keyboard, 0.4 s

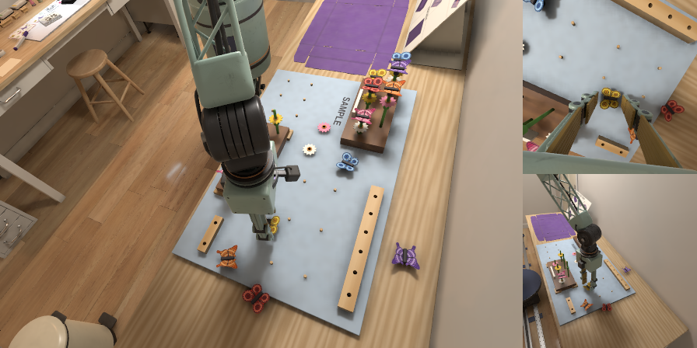R -86 652 284, -1 100 0, -10 0 -99, 60. Base. Camera 1531, -13 83 54, 99 15 0

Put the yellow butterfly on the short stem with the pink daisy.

> f5
